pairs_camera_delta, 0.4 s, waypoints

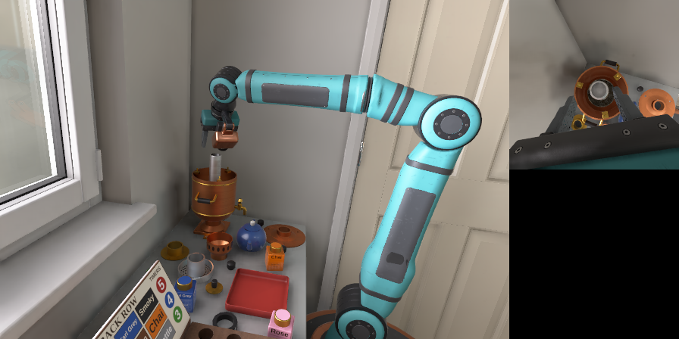R -131 -87 997, -25 67 70, 93 -3 36, 64. Camera 558, 8 -95 -30

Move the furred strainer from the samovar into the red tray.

position x=-7 y=+133 z=+55 rotation rx=+1.1 ry=-0.1 rz=+0.2
